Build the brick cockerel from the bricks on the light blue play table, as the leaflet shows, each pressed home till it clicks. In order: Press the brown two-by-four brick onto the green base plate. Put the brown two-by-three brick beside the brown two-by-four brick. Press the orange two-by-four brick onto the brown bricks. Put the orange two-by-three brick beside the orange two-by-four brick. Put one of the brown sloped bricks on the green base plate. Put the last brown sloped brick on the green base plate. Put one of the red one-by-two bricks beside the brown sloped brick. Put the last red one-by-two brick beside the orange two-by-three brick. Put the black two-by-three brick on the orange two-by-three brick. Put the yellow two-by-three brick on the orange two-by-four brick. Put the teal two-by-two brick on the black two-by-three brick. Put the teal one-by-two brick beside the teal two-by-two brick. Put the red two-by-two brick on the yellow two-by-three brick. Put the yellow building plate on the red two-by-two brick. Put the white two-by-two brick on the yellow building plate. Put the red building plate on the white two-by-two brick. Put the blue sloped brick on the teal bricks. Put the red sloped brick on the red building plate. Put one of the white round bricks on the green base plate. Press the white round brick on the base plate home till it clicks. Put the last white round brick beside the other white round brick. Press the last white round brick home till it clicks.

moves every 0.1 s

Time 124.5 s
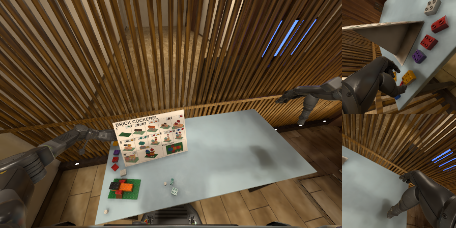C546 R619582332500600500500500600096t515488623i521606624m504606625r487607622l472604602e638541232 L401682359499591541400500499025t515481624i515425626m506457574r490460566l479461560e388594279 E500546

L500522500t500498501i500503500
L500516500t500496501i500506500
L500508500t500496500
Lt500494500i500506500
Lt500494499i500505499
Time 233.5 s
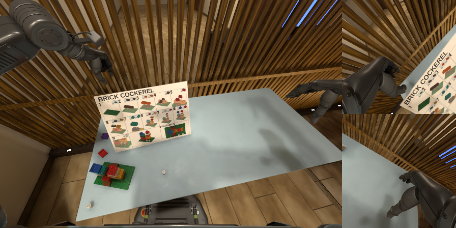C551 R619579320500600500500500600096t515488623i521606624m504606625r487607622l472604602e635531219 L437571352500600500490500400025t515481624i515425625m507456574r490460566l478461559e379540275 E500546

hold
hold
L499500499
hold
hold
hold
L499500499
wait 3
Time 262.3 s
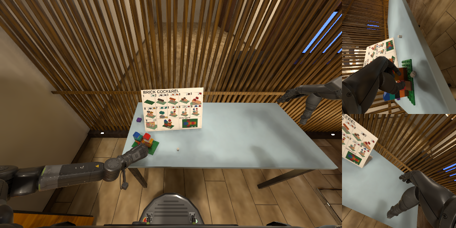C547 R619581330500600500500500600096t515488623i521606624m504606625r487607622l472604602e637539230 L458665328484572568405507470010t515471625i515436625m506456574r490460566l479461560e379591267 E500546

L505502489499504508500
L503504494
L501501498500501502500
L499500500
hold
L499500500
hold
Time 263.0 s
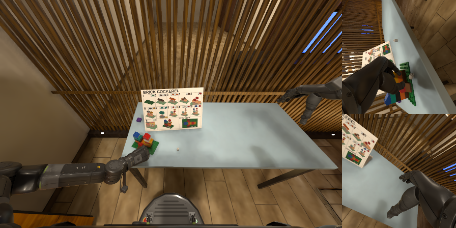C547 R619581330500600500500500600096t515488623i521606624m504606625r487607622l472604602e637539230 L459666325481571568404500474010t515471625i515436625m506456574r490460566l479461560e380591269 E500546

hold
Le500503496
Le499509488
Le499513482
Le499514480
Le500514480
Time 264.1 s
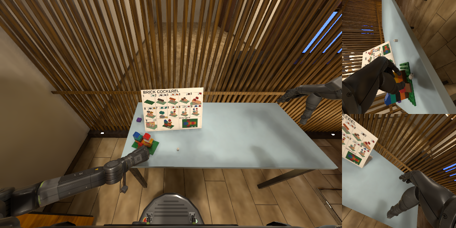C547 R619581330500600500500500600096t515488623i521606624m504606625r487607622l472604602e637539230 L459666325481571568404500474010t515471625i515436625m506456574r490460566l479461560e380602254 E500546

hold
hold
hold
L501510501500498499500
L502520501500497499500
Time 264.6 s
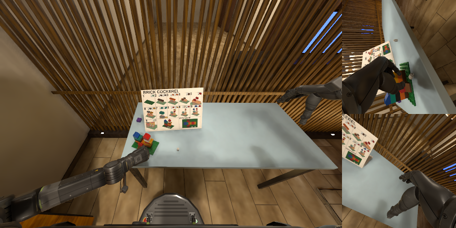C547 R619581330500600500500500600096t515488623i521606624m504606625r487607622l472604602e637539230 L459668325481571568404500473010t515471625i515436625m506456574r490460566l479461560e382605250 E500546

L502524500
L501522500500499500500t500496500i500502500
L500515500t500495499i500503499
L499508501t501484495i502515495m500500498r500499498l500500498
Lt500498500i500503500m500500501r500499500l500501500
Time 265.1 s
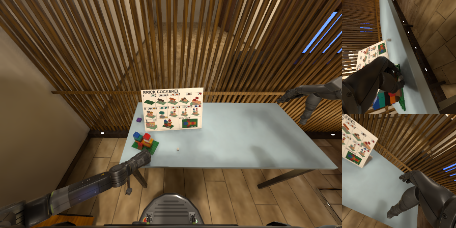C547 R619581330500600500500500600096t515488623i521606624m504606625r487607622l472604602e637539230 L460676325479571568404500471005t515467624i516438625m506457574r490460566l479461560e386611248 E500546

Lt501489497i502511497m500500499r500500499l500500499
Lt503475490i504524490m500500497r500500497l500500497
Lt505467483i506531483l501500497
Lt504472487i503528486m500500497r500500497l501499497
L499499498t506476490i501526488m500500497r500500497l501499498
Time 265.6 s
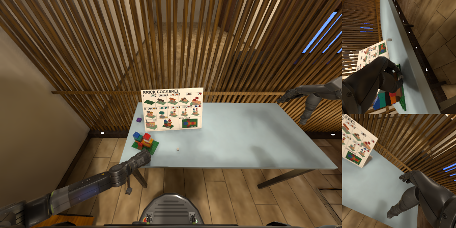C547 R619581330500600500500500600096t515488623i521606624m504606625r487607622l472604602e637539230 L460676325480571568404501471000t512463623i518440625m506456570r490460562l479461556e386611248 E500546

L499488500t508477491i503524489m500500497l500499498
L498477502497498499500t507479492i503521491m500500497r500499497l500500498
L495472504491495497500t505482493i503517493m500500497l500500498
L492472505483492494500t502485495i502515495m500500497r500499497l500499498
L488473507475489490500t501486496i502513496m500500497l500499498
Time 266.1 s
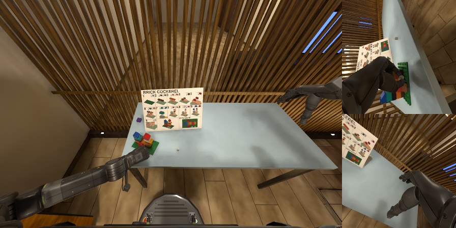C547 R619581330500600500500500600096t515488623i521606624m504606625r487607622l472604602e637539230 L458667326479579558406500465002t517465624i516440625m506456565r490459558l479459553e381604253 E500546

L485476507470487487500t501487496m500499498r500499498
L483479508468485484500i502513496l500499499
L483483507467484481500t501490497i502510497m500499499r500499499
L482486507468483479500t500492497i501509497
L481489507469483477500t500494498i501507498e495486504
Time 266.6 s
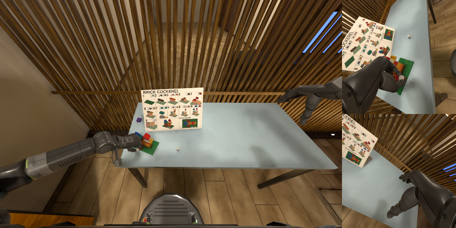C547 R619581330500600500500500600096t515488623i521606624m504606625r487607622l472604602e637539230 L452658327493599511417500444003t516465624i516439625m506455563r490458556l478458551e376588263 E500546

L481493507470483475500
L482499506472484474500t501490497i502509497
L483504506475484474500t501489496i502511496
L484511505479485475500
L486519503483487478500t501487496i502513496
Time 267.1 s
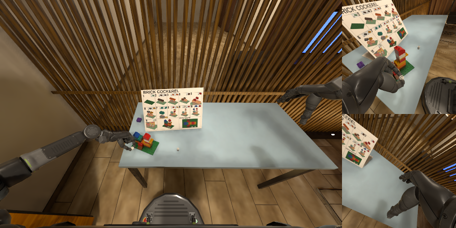C547 R619581330500600500500500600096t515488623i521606624m504606625r487607622l472604602e637539230 L444658329542585467438500422003t516465624i516440625m506455563r490458556l478458551e376590262 E500546

L490527501487491482500t501483494i502516494
L494534501492494489500t501481493i503518493
L497536501496497494500t501483494i503517493
L499530500i503517494
L500520500i502516494
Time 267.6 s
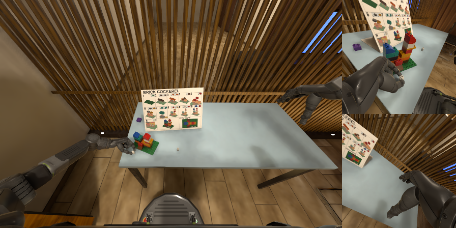C547 R619581330500600500500500600096t515488623i521606624m504606625r487607622l472604602e638539230 L441671329560570462446500416002t516465624i516440625m506455563r490458556l478458551e385603263 E500546

L500509500
L500503500t501485495i502515494
Li502514495
hold
Lt501487496i502513496
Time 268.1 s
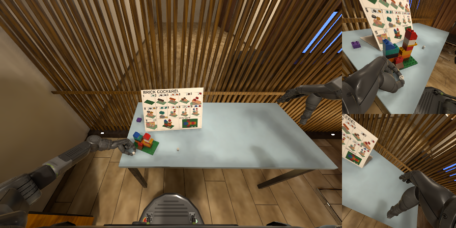C547 R619581330500600500500500600096t515488623i521606624m504606625r487607622l472604602e637539230 L441675329560570462446500416003t516465624i516440625m506455563r490458556l478458551e386604263 E500546

Lt501494498i501506498
Lt500501500i500500499
Li500499500
Lt500501500i500498500
Lt500502500i500498500
Lt500502500i500498500
hold
Lt500502500m500501505r500500503l501502502
L499493500t500502500m500501504r500501504l500501503
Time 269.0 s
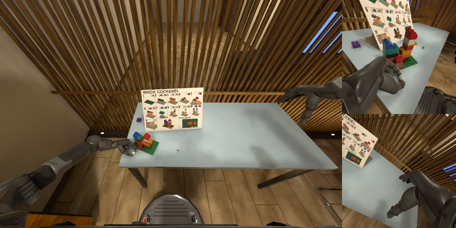C547 R619581330500600500500500600096t515488623i521606624m504606625r487607622l472604602e637539230 L441675329560571462446500416008t516469624i516436625m506455564r490458557l478458552e386604263 E500546

L499485500t499502500i499499500m500501507r500502507l500502505
L497479502r500500504
L495479504m500499504r500500503
L487482508m500499503r500500502l500500502
L479488511e497492507
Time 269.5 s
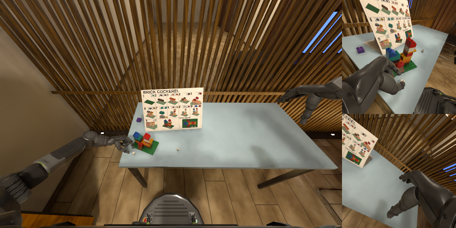C547 R619581330500600500500500600096t515488623i521606624m504606625r487607622l472604602e637539230 L439667331559571462446500416011t515471624i515435625m507456571r490459563l478460557e382600263 E500546

L476492513m500500502r500500502l501500502
L479496511
L488498507m500500501r500501501
L494499503r500501501l500500501
Lm499500501
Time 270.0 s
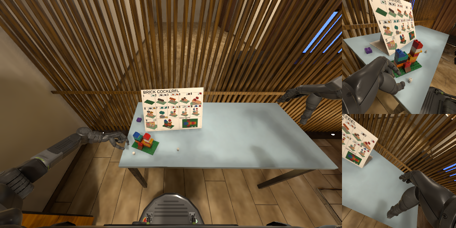C547 R619581330500600500500500600096t515488623i521606624m504606625r487607622l472604602e638539230 L431664335560571462446500416011t515471624i515435625m507456573r490460566l479461559e383598266 E500546

hold
hold
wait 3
Le504507497
Le507513494
Le509517493
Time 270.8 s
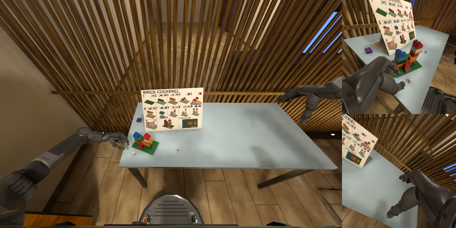C547 R619581330500600500500500600096t515488623i521606624m504606625r487607622l472604602e638539230 L431665335560571462446500416010t515471624i515435625m506456574r490460566l479461560e384601264 E500546

L500500500e509517493
Le511517494
Le512517494
Le513517495
Le514517496
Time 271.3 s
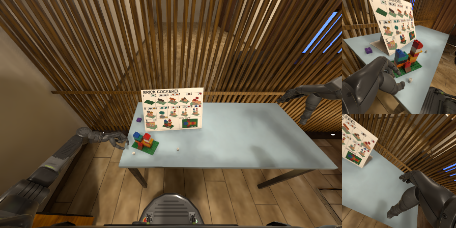C547 R619581330500600499500501600096t515488623i521606624m504606625r487607622l472604602e637539230 L431665335560571462446500416010t515471624i515435625m506456574r490460566l479461560e390609261 E500546

Le514515497
hold
hold
hold
L501496500502503504500t500502500i500499500
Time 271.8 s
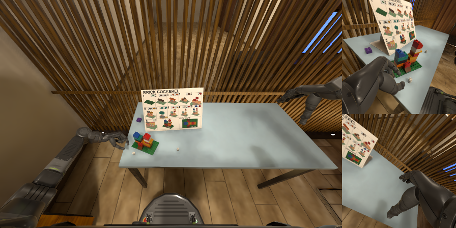C547 R619581330500600500500500600096t515488623i521606624m504606625r487607622l472604602e637539230 L431665335560571462446500416010t515471624i515435625m506456574r490460566l479461560e393613260 E500546

L503492499506508508500
L507489498511514513500
L509491496515518517500
L511492494519521519500
L512494493523524520500
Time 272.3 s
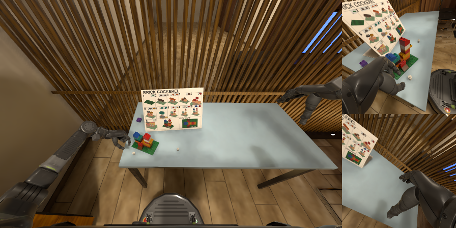C547 R619581330500600500500500600096t515488623i521606624m504606625r487607622l472604602e637539230 L433662334532589467427501432013t515473624i515434625m506456574r490460566l479461560e389610260 E500546

L512495492527526519500
L512497491529527517500
L511499490530526514500
L510500489531526512500
L509502489532526508500
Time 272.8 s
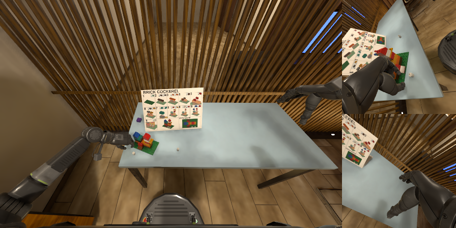C547 R619581330500600499500501600096t515488623i521606624m504606625r487607622l472604602e637539230 L438661330496599517403500477013t515473624i515434625m506456574r490460566l479461560e384607252 E500546

L508503490533526505500
L506505491531524502500
L505507492528522500500
L503509495522517499500
L502510497516513499500
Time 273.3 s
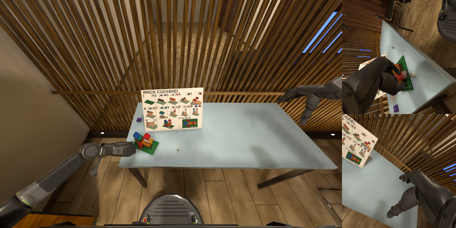C547 R619581330500600500500500600096t515488623i521606624m504606625r487607622l472604602e637539230 L442663328507582557401501512013t515473624i515434625m506456574r490460566l479461560e381606240 E500546

L501506499509507499500
hold
hold
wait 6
L501501500
L501501500500501500500
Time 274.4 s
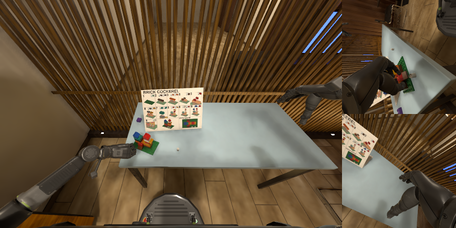C547 R619581330500600500500500600096t515488623i521606624m504606625r487607622l472604602e637539230 L442664328512577563402500518013t515473624i515434625m506456574r490460566l479461560e382607238 E500546

hold
L499499501
hold
hold
L500510500
L500520500
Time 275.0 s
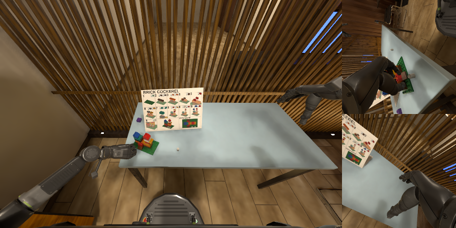C547 R619581330500600500500500600096t515488623i521606624m504606625r487607622l472604602e637539230 L443666328512577563402500519013t515473624i515434625m506456574r490460566l479461560e382608238 E500546

L500524500
L500520500t500498500i500501500
L500514500t500496500i500504500
L499508500
Lt500496500i500504500
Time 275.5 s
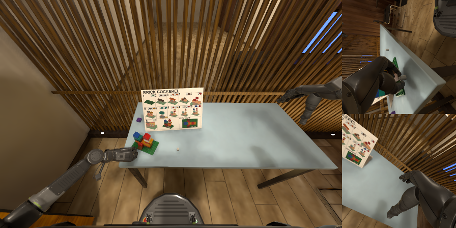C547 R619581330500600500500500600096t515488623i521606624m504606625r487607622l472604602e637539230 L443675328512577563402500519008t515469624i515437625m506456574r490460566l479461560e386612237 E500546

Lt500497500i500503500
Lt500497499i500504499
Lt502483495i503517494m500500498r500500498l500500498
Lt504471487i506529486m500500497r500500497
L500496501t504468485i506530484m500500497l501500497
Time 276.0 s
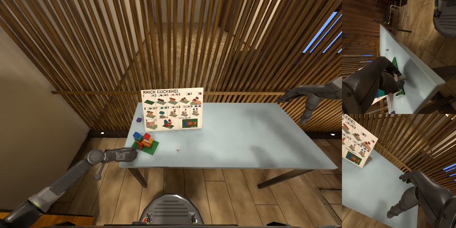C547 R619581330500600500500500600096t515488623i521606624m504606625r487607622l472604602e637539230 L443675328512577563402500519002t515465623i516441625m506456572r490460564l478461558e386612237 E500546

L500489501t504470487i506528486m500500497r500500497
L501480501500498499500t503473488i505527487m500500497r500500497l501499498
L505474501501496497500t503475490i505524489m500500497r500500497l500500498
L510476502501494495500t503479491i504521491m500500497r500500497l500500498
L515482503502491494500t502482493i503518493m500500497r500500497l500500498
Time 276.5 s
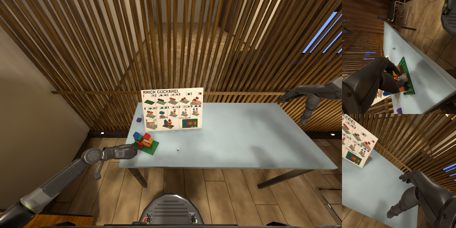C547 R619581330500600500500500600096t515488623i521606624m504606625r487607622l472604602e637539230 L446664328511575565401504512002t515465623i517441625m506456567r491460560l479460554e383609236 E500546

L520490504504488492500t502484494i502516494m500500497l500499498
L524497504505485490500t502485495i501515494m500500497r499499498l500499498
L525504504506485491500t503486496i503514495m500500497l500499498
L523509504506487492500m500499498
L517513503505490494500i502513495r500499499l500499499
